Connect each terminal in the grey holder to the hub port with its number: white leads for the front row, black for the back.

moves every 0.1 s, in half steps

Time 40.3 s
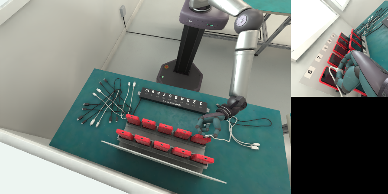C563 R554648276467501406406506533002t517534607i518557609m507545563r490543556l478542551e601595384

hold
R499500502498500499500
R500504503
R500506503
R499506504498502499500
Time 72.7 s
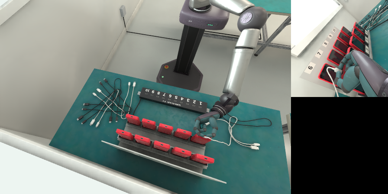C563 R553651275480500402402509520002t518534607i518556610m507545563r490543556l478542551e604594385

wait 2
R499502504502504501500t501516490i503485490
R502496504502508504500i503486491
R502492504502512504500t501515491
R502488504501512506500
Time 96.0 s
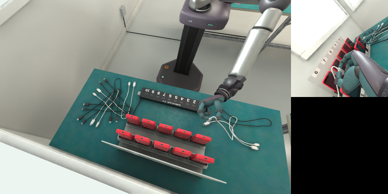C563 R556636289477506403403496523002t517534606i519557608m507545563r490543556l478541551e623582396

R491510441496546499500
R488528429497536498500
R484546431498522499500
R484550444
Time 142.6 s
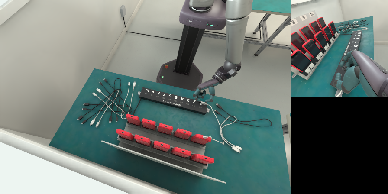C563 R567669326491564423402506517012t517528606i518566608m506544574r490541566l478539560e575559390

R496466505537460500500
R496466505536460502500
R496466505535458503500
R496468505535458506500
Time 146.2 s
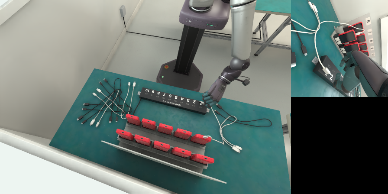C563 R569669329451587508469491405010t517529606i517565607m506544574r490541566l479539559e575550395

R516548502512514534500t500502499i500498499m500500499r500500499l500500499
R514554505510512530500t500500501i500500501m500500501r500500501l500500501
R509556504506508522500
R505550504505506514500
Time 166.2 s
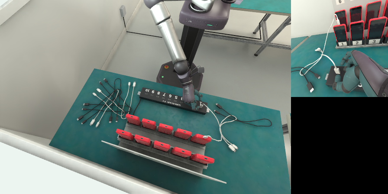C563 R565673326569566471459503409019t517523606i517571608m506544574r490540565l478539564e503583421

R507428538l501499497
R511446528
Rl500500498
R504486508
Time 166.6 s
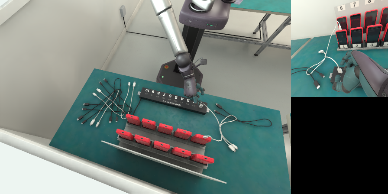C563 R566666330569566471459503409020t517523606i517571608m506544574r490540566l479538561e504573425

Rl500501499
hold
hold
R504464508t500505500i500495500
R505428514
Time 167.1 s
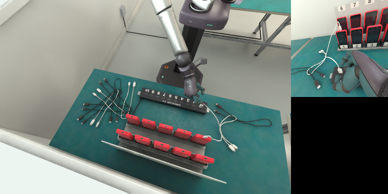C563 R566665330569566471459503409018t517524606i517570608m506544574r490540566l479539560e504572425

R505396516i501495500
R506384519t501502500
R505380516i500498500
R505384514t501502500
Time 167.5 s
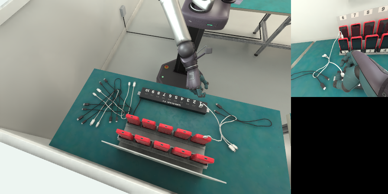C563 R567649332569566471459503409011t518528606i518565608m506544574r490540566l479539560e507558431

R503414510t500501499i501496499l500500499
Rt500501500i500499500
R502478504i500501500
hold
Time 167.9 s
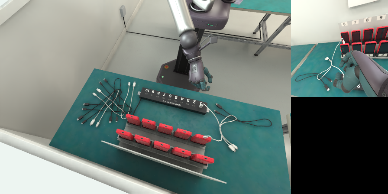C563 R567638333569566471459503409009t518530606i518564608m506544574r490540566l479539559e510550436

Ri500501500l500500501
hold
B500501500
B504508503
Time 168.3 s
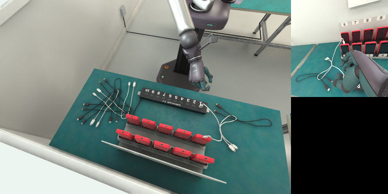C563 R568638333569566471459503409009t518530606i518565608m506544574r490540566l478539560e510550436

B510522507
B516537512
B520547515
B522550516
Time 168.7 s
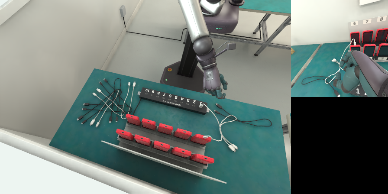C563 R585638321570566474462503407009t518530606i518565608m506544574r490540566l478539560e521550424

B520546514
B516536511
B509520507
R495496506500500500500
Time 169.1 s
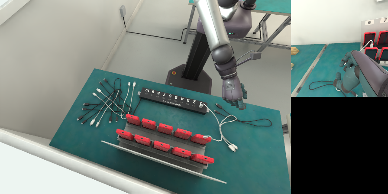C563 R600638311571566476465503406009t518530606i518565608m506544574r490540566l478539560e535550411

hold
hold
hold
hold
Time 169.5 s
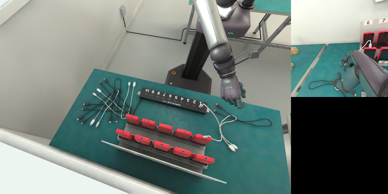C563 R599638312571566476465503406009t518530606i518565608m506544574r490540566l478539560e535550411

hold
hold
hold
R503502482503506512500
R506506462507510525500
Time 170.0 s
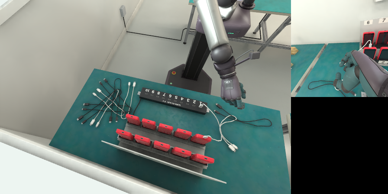C563 R599638311569568476464503407009t518530606i518565608m506544574r490540566l478539560e536549410

R507512440510516537500
R508520429511518543500
R505528422511520543500
R505534419511520543500
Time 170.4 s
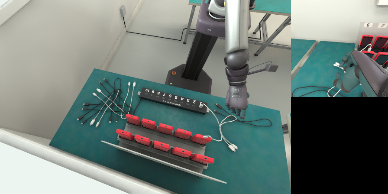C563 R599644301552582475456501410009t518530606i518565608m506544574r490540566l478539560e562536396

R505542419512520541500
R504546421514520542500
R505554422515520541500
R506560420515520543500
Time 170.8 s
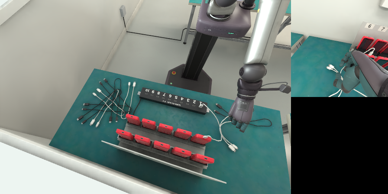C563 R599653289532592479447499415009t518530606i518565608m506544574r490540566l478539560e595538383

R510568423517522545500
R510572426518522546500
R514578433520522544500
R514588443518520540500
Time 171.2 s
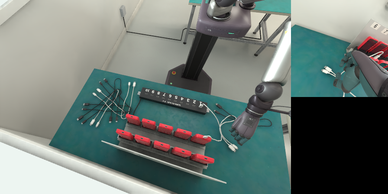C563 R598664278509599486438495422009t518530606i518565608m506544574r490540566l478539560e629558375

R512590459515516533500
R509570477511512523500
hold
hold
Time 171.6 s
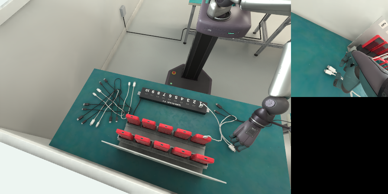C563 R600675274497600492434492425009t518530606i518565608m506544574r490540566l478539560e642580373

R498504503500500503500
hold
R499500502
R495506504500498500500t500502500
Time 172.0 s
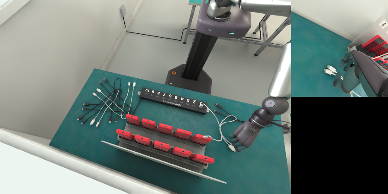C563 R600675274496600492434491425009t518530606i518565608m506544574r490540566l478539560e643581373

R487524508500494500500t500503499i500497499m500500499r500500499l500500499
R478542513500490500500t500502500i500498500m499500500r499500500
R475558514499488502500t500501499i500498499r500500499
R478562513499490502500t500499500i500499500r499500500
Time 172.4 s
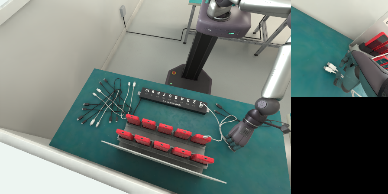C563 R597681275496600492438491422006t518532606i518563607m506544574r490540565l478539559e641582372

R486558509r500500501
R491544508t500502499i500497499m501500498r500500499l501500499
R496526505t500500501i500499501m501500500r500500499l501500500
Rt500501500i500499500m500500501r500500501
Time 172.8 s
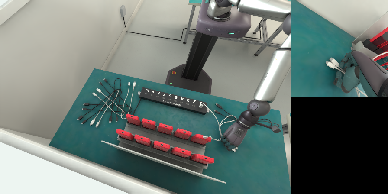C563 R596688276495600492440491421005t518532606i518561608m507543573r490540565l479539559e640587370

R499504502t500500501i500500501r500500501l500500501
Rt500501499i500498499
Rt500500501i500499500
Rt500504500i501495500
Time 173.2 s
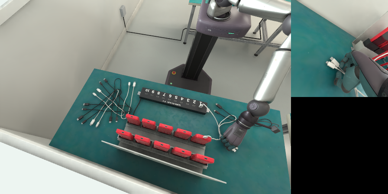C563 R596689276496600492440491421004t518533606i518560607m506543574r490540566l479539560e640588370

hold
Rt500504500
Ri500495500
hold
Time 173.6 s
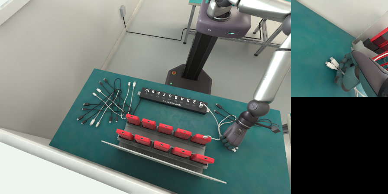C563 R595688276496600492439491421000t518537606i519556608m506543574r490540566l479539560e639588370

Rt500502500i501495500
Rt500502500i501495499
Rt500504500i501495499
R500500503t500504500i499500500
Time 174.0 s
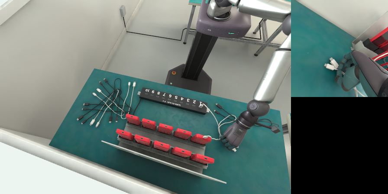C563 R595688276496600492439491421000t518539607i519553608m506543574r490540566l479539560e639587370

Rt500505500
Rt500505499
Rt500505499
Rt501502498i501497498
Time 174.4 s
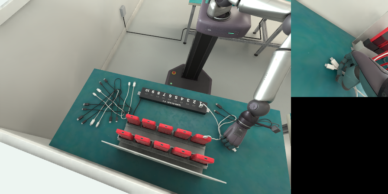C563 R596688276496600492440491421000t517541608i519555609m506544574r490540566l479539560e640587370

Rt501504497i501494497m500500497r500500498l500500498
Rt501505496r500500497l501500497
Ri501494497m500500497r500500497
Rm500500497r500500497l501501497
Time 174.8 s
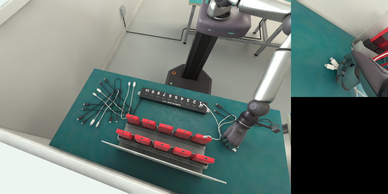C563 R596688276496600492440491421000t518541607i519554608m506544571r490540563l479539557e640587370

Rm500500497r500500497
Rm500500497r500500497l500500498
Rm500500497r500500497l500500498
Rm500500497l500500498
hold
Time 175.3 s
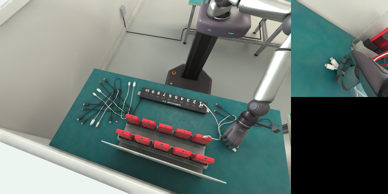C563 R596688276496600492440491421000t518541607i519554608m506544567r490540559l479540553e640587370

R499498502t500500498i500499498m500500502r500500501l500500501
R502492501501496498500t500493499i499506499m500500502r500500502l501498503
R507476498501484498500t500489500i499510500m500500507r500501505l500499505
R515464493500472500500t500490501i499510501m500500506r500500504
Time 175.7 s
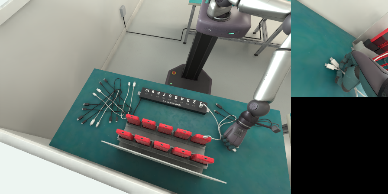C563 R596688276496600492441491420001t517535606i518560607m506544569r490540561l479538556e639586370

R524460488500462500500m500500505r500500504l500501503
R528468486498460499500t500498500i500501500
R524478488498470499500r500500502l500500501
R513488492
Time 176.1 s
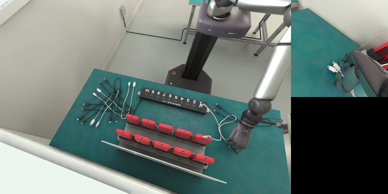C563 R600683274498600491457491410010t517529606i518565608m506544574r490540565l479539559e631576368

hold
hold
hold
hold
hold
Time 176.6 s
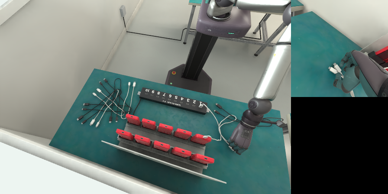C563 R601683273498600491460491409009t517529606i518565608m506544574r490540566l478539559e629575368

hold
R498498503
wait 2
R506504499500488500500
R512512494500478500500
R518520489500470500500
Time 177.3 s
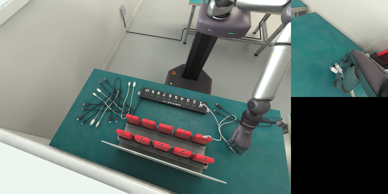C563 R602684273499600491466491406009t517529606i518565608m506544574r490540566l478539559e627575367

R519526487500470500500
R518528489500478500500
R512528494
R507520498
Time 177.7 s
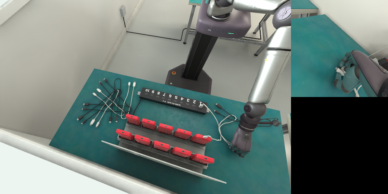C563 R604688271499600491476492403009t517529606i518565608m506544574r490540566l478539559e620576365

hold
hold
Rt500505500i500495500
hold
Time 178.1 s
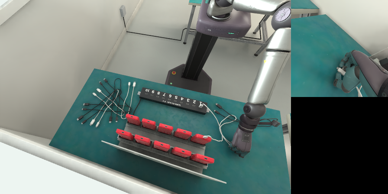C563 R605689270499600491477491403006t517532606i518562607m506544574r490540566l478539559e619577364

hold
Rt500502500i501495500
Ri500501500
Rt500499499i500499499
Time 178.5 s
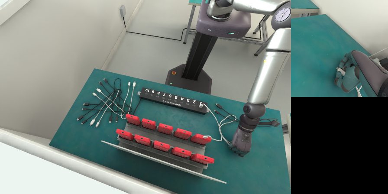C563 R605689270499600491477491403003t518534606i518560608m506544574r490540566l478539559e619578364

Rt500501498i500497498m500500497r500500497l501501498
hold
Rt500502499i500496499m500500497r500500497l501501497
Rm500500497r500500497
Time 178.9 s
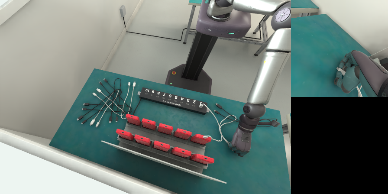C563 R604689270499600491477491403002t518534605i518558607m506544571r490540563l479540556e619578364

Rt500502499m500500497l500500498
Rt500503499m500500497r500500497l500500498
Ri501496499m500500497r500500497l500500498
hold
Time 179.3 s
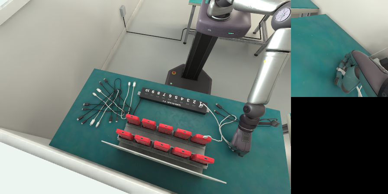C563 R604689270499600491477491403002t517534606i519558607m506544567r491540559l479540554e619578364

Rm500501498r499501498l500501498
hold
hold
Rm500500499r500502499
R500498503
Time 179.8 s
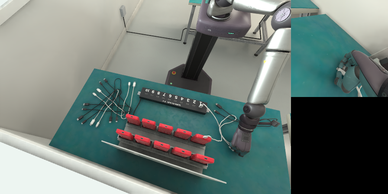C563 R604689270499600491477491403002t517534606i519558608m506545565r490541558l478541552e619578364

R505496504
R511494506
R520494507
R527496507
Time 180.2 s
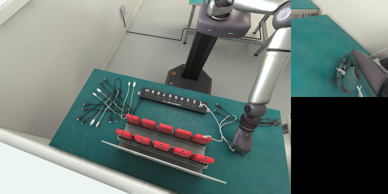C563 R606689271500600491477491403002t517534606i519558608m506545564r490542557l478541552e621577365

R531496508
R533498509
R527498510
R521498508t501502499i500498499
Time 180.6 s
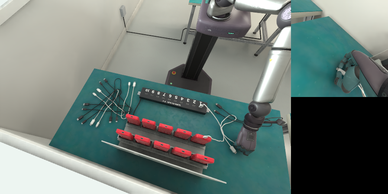C563 R611689272500600491477491403002t517534606i519558608m506545564r490542557l478541552e625577366

R514498505t500501500i500499500
R505496504t500499500i500501500
R494480505t500496501i500503500
R481464509t500495500i500505499
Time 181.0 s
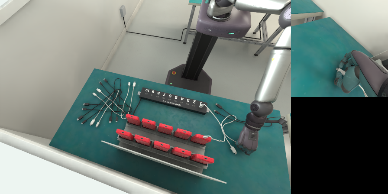C563 R612688272499600491477491403004t517533606i519559608m506545564r490542557l478541552e627577367

R465454514i500505500m500500501r500500501l500500501
R457458515t500499500i499504500m500499505r500500503l500499504
R463470513m500499507r500500504l500499503
Rm500500506r500500504l500500503
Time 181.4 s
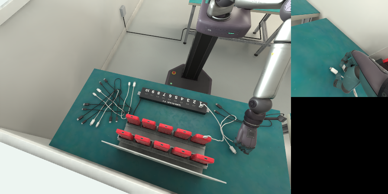C563 R607682274499600491477491403010t517529606i518565608m506543569r490542560l478540555e622570367

R491492506m500500505r500497504l500500502
Rr500498504
Rr500499503l500500502
Rr500500502
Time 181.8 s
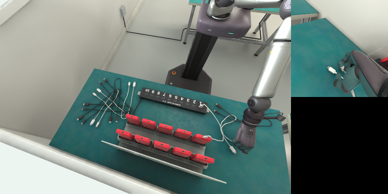C563 R606682274499600491477491403010t517529607i518565608m506543574r490540565l478540558e621569367

R499502502
R504522498500508500500l501499501
R511540496498514499500l501499501
R511548496
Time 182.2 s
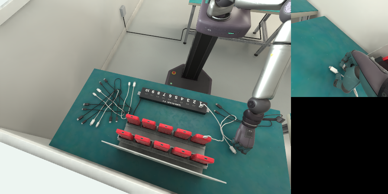C563 R607685274499600491473492404010t517529607i518565608m506543574r490540566l479540559e623572367

R510544497
R503528500
R500514503500502500500
hold
